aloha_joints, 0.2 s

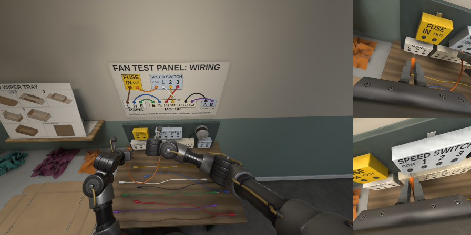R joints 49 -7 -72 75 -12 -81 -97, 610 110 1043, 71 2 -71, 3 -100 0, 11. L joints 5 -9 19 124 -37 -82 -162, 527 279 1057, 70 2 -71, 3 -100 1, 10. Torso joints 936. Base. Head 0 40. Camera 136 1 1642, 77 0 -64, 0 -100 0
[0.088, -0.157, 0.337, 2.172, -0.647, -1.438, -2.828, 0.10, 0.850, -0.119, -1.249, 1.312, -0.217, -1.419, -1.700, 0.10, 0.936, 0.000, 0.000, 0.000, 0.000, 0.699]

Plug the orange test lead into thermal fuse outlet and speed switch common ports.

[0.088, -0.153, 0.331, 2.171, -0.647, -1.438, -2.822, 0.00, 0.854, -0.120, -1.243, 1.296, -0.220, -1.405, -1.703, 0.00, 0.936, 0.000, 0.000, 0.000, 0.001, 0.699]
